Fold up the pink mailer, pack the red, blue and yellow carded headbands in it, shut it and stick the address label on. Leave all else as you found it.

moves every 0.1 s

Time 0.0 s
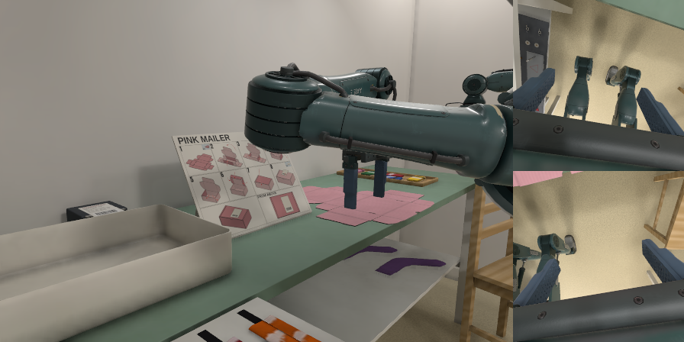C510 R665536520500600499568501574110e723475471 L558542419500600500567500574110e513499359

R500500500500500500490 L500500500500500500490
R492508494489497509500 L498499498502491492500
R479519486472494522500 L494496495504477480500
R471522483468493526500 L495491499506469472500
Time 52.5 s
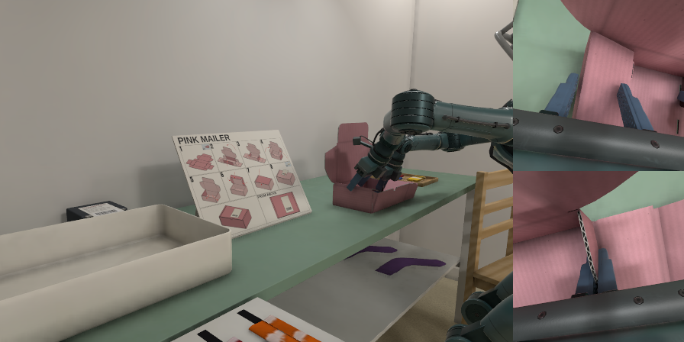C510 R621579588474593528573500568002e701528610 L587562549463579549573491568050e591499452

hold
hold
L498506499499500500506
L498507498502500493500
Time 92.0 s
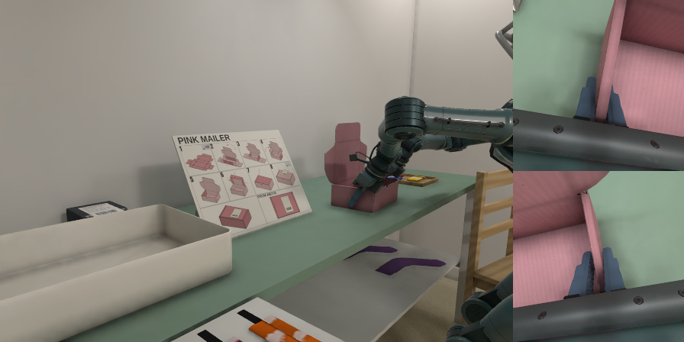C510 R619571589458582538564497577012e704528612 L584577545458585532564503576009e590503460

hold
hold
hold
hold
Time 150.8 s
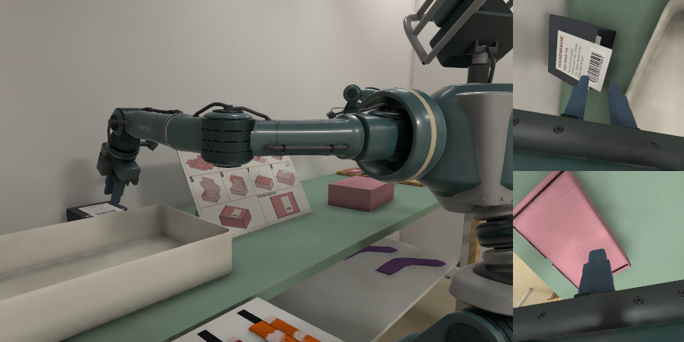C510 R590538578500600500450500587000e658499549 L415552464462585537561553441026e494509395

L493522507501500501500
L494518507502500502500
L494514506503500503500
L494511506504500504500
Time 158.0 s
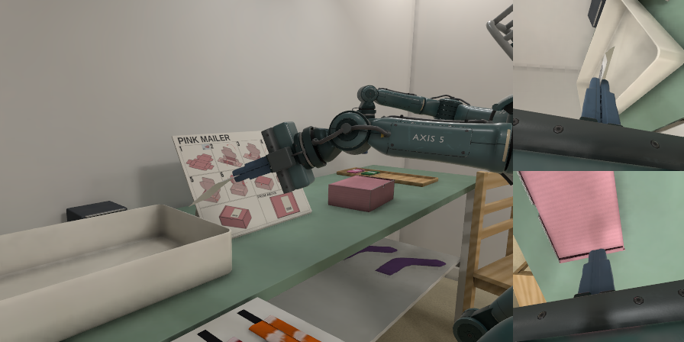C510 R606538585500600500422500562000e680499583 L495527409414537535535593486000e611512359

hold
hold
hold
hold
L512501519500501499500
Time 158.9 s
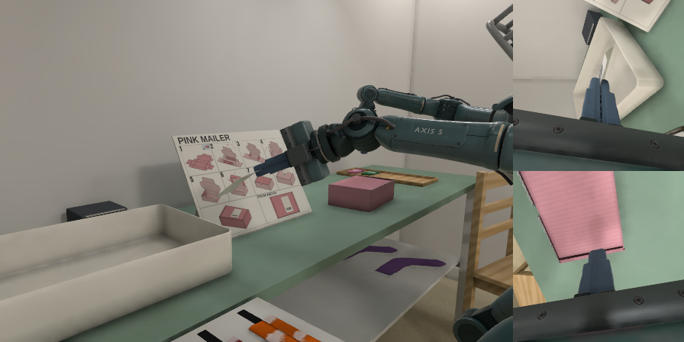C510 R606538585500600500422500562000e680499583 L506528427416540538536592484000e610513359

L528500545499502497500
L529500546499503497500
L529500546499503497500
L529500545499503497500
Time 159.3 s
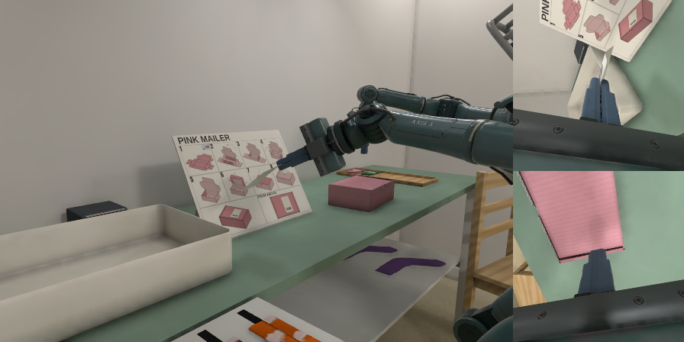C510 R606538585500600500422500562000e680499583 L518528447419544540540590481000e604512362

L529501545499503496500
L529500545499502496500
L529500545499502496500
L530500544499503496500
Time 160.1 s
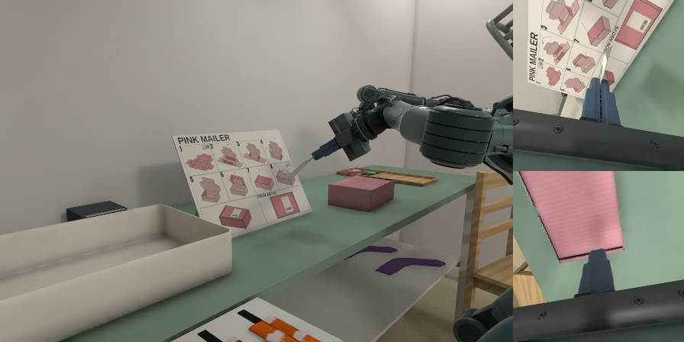C510 R606538585500600500422500562000e680499583 L544528485428553544548585476000e578507386

L533499542500502498500
L534501542500503498500
L534502541500503498500
L534502540501503499500e487491554
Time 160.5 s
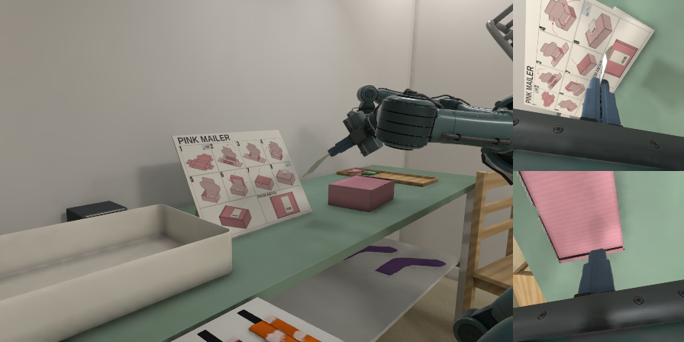C510 R606538585500600500422500562000e680499583 L558528504431555547549583475000e568503408

L535503540501503500500e491491556
L535503540502503501500e495495557
L535504540503503502500e500498559
L535506540503503503500e504498558
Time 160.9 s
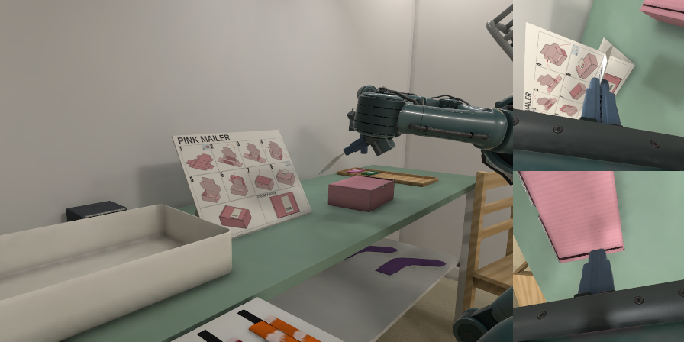C510 R606538585500600500422500562000e680499583 L573529521432553551547585475000e566500433

L535507539503503504500
L535508539503503506500
L536509539504503507500
L536511539504502507500
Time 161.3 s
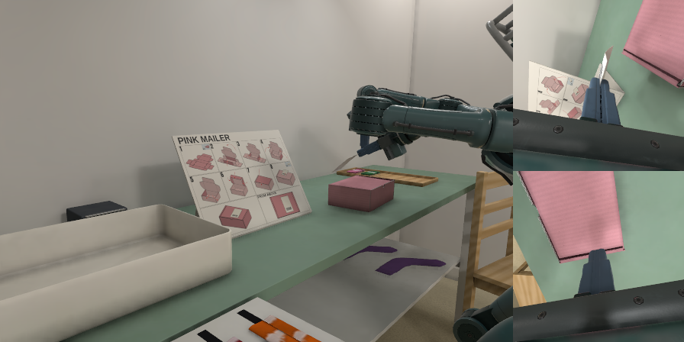C510 R606538585500600500422500562000e680499583 L588533538430545556539589477000e571502458

L535512538504501507500e528506554
L535513538505501509500
L535513538505502510500
L535515538505502510500
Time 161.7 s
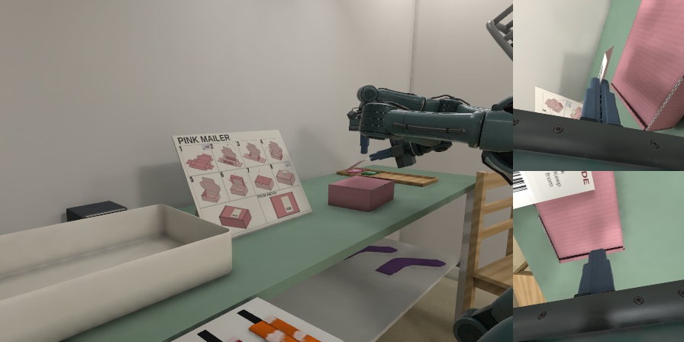C510 R606538585500600500422500562000e680499583 L603538555426531559526595483000e584505480

L533514535505502510500
L521509521503501507500
L507503507
hold
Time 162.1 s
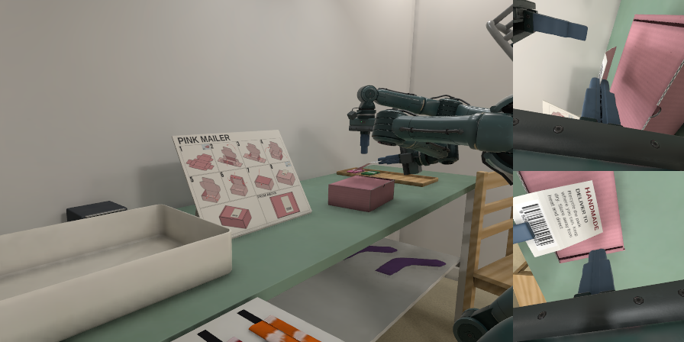C510 R606538585500600500422500562000e680499583 L612542565424521561516598487000e595510491

hold
hold
hold
hold
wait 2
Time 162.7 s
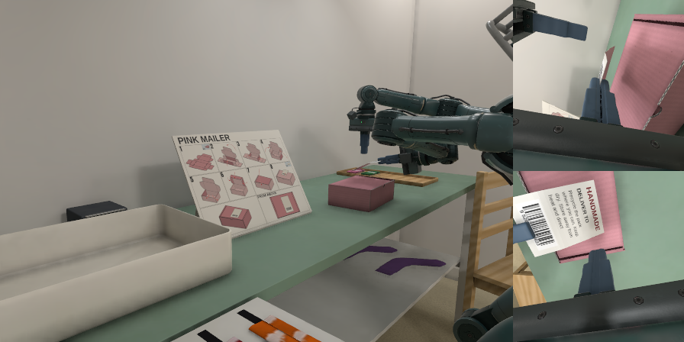C510 R606538585500600500422500562000e680499583 L612542565424521562516598487000e594510490

L498508501e501501501
R499502499 L496517503e502507501
R493511495 L497523502e503511502
R487521490 L500524501
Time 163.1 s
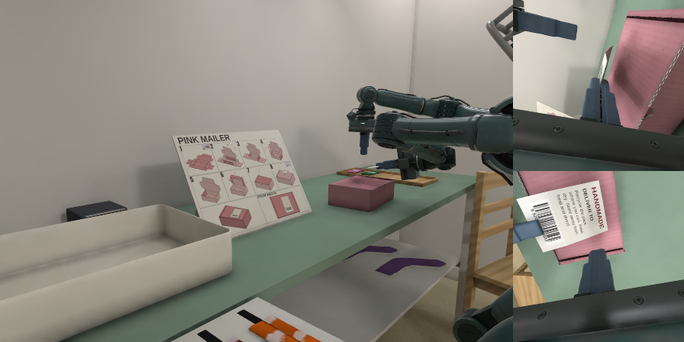C510 R605540584500600500422500562000e679500582 L611548566424521561516598487000e595512491

R484526488 L501521499
R484528488 L501519499
R483527488 L501514499
R485526489 L501510499
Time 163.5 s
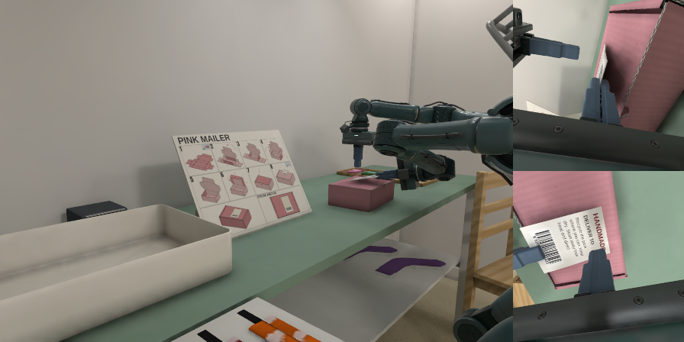C510 R598552579500600500422500562000e673505579 L611556565424521562516598487000e596517491

R491524492500501500500 L500506500
R496521497 L500502500
R500517500
R500512500
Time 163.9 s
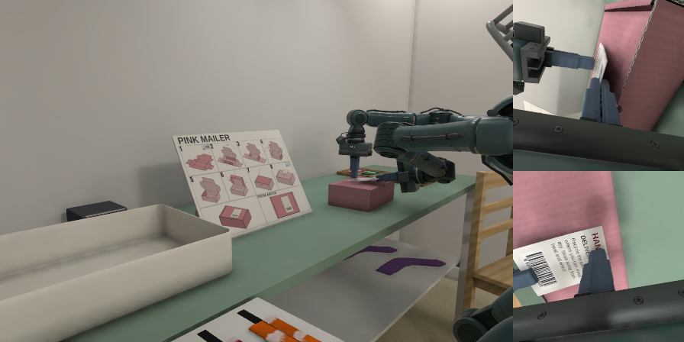C510 R595561577500600500422500563000e671510578 L611558565424521562516598487000e596518491

R500508500
R500506500
R500506500
hold
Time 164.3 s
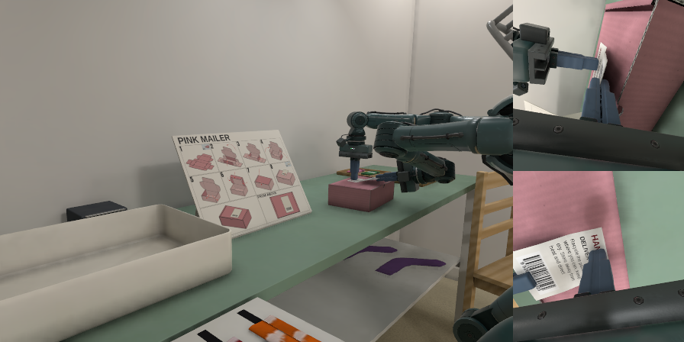C510 R595562577500600500422500563000e671511578 L611558565424521562516598486000e596518491

hold
L500499500501500500512
L500497500
hold
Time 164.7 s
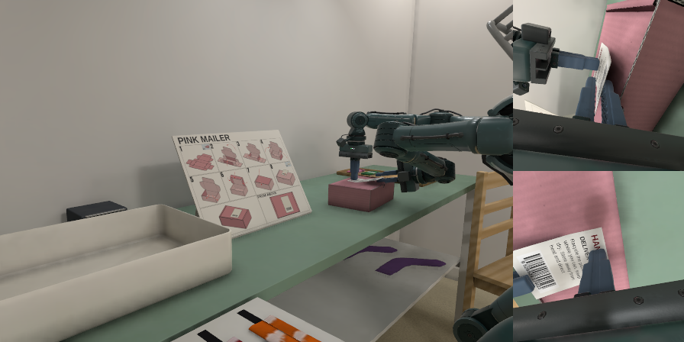C510 R595562577500600500422500563000e671511578 L611557565424520562516598487012e596517491

L502499499
L508498493
R500505500 L514495485499501499528
R501498499e502495502 L501490476497507498500e479485485
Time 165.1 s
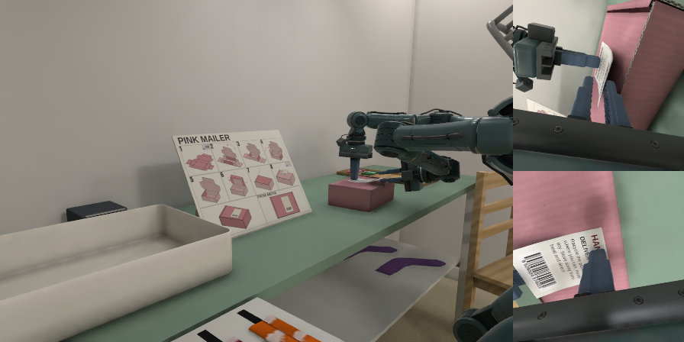C510 R595562577500600500422500563000e671511578 L615556562425521562516598487021e596517491

R505490496 L483486469496515498500e458472465
R515490488 L471486467496518498500e448466448
R523498481 L468487469495519497500
R518507486 L466488471494519497500
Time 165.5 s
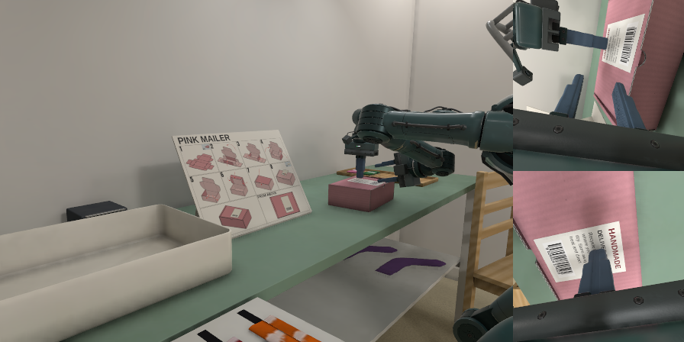C510 R601559572500600500422500563000e676509581 L605550549442528577515596477040e577505472

R506511494 L464489471495518497500
R500510499 L465490472495518497500e477475414
R500507500 L465490472495519497500e489477411
L465490472495519497500
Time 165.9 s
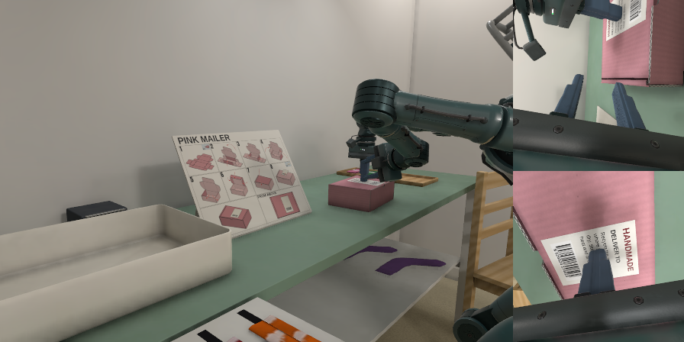C510 R603562571500600500422500563000e678511582 L590545537466536587511593466040e567494435

R500505500 L468492474495517497500
R502497499 L480495485497511498500
R505490496 L493498496e502501484
R514491488
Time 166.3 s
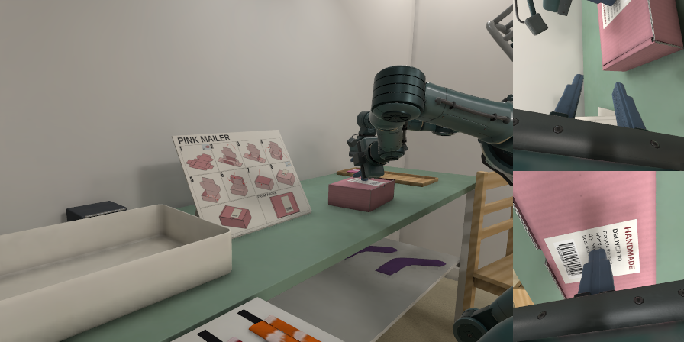C510 R604560570500600500422500563000e678510583 L581543529482541590508591460040e569491414

R523498481
R518507486
R506511495 L500500500
R500510499
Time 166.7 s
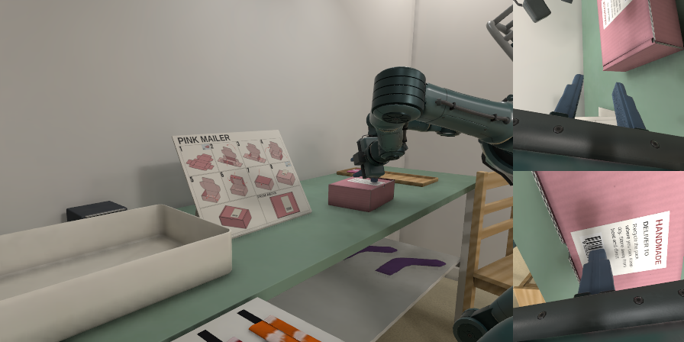C510 R610562565500600500422500563000e683511585 L581543529482541590508591460040e569492414

R500507500
hold
hold
hold
R503484503e503488501
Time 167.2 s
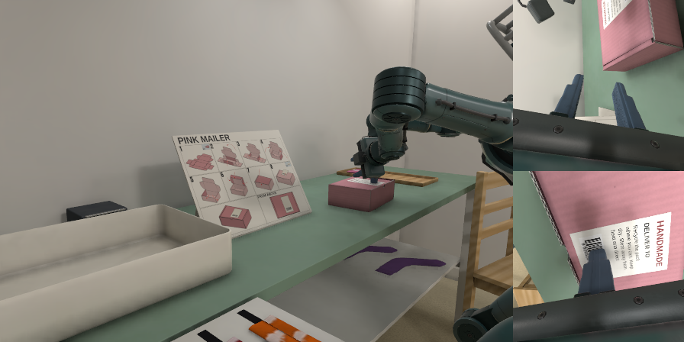C510 R610562565500600500422499563000e683512585 L581543529482541590508591460040e569492414

R507463507499500500540
R517455516500500500540
R527463524500499500540
R533472531500500500540
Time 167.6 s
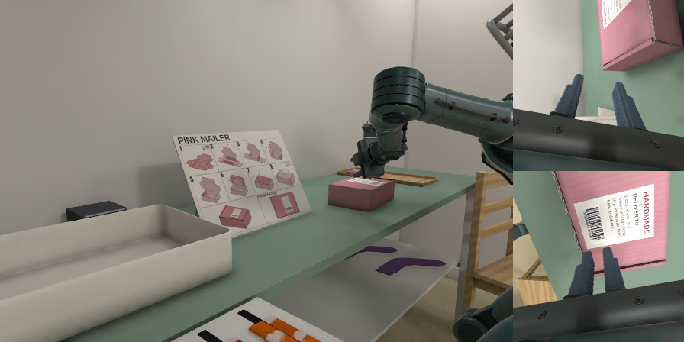C510 R617547571500600500422500563018e690504588 L581543529482541590508591460040e569492414

R536477534
R537479534
R535481532
R522489520e522495503
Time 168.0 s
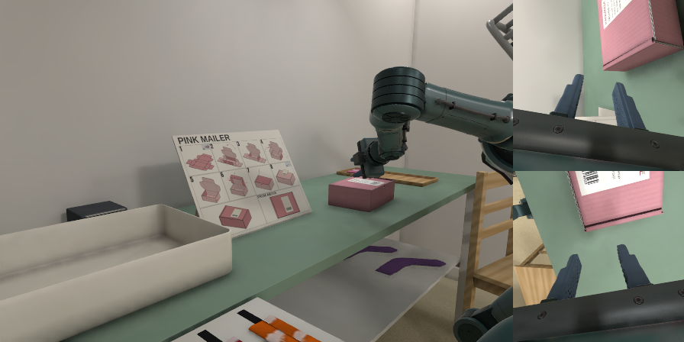C510 R632538586500600500422500563049e705502592 L581543529482541590508591460040e569492414

R508496507
hold
hold
hold
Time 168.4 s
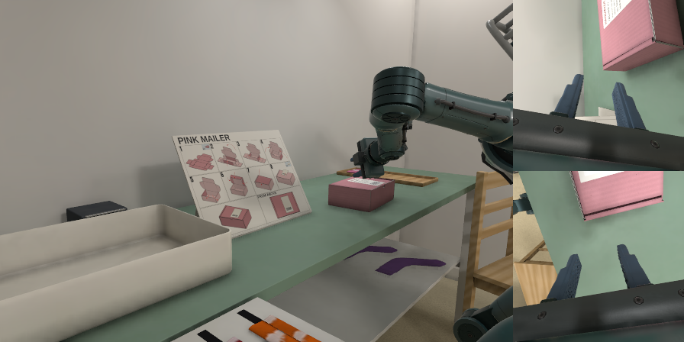C510 R634537588500600500422500563049e707501592 L581543529482541590508591460040e569492414

hold
hold
hold
hold
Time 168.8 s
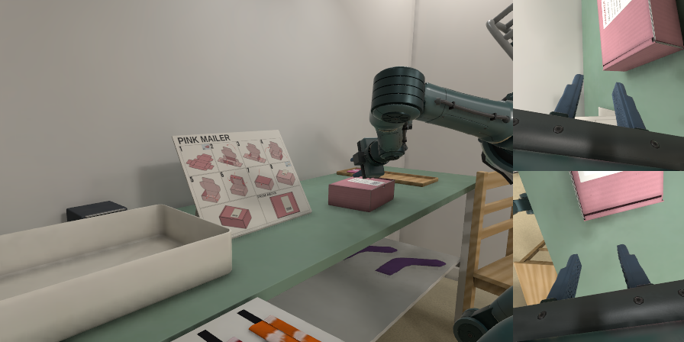C510 R634537588500600500422500563049e707501592 L581543529482541590508591460040e569492414

hold
hold
hold
hold
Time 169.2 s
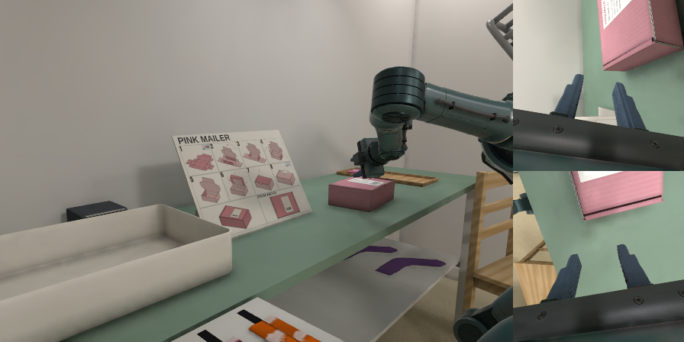C510 R634537588500600500422500563049e707501592 L581543529482541590508591460040e569491414

done
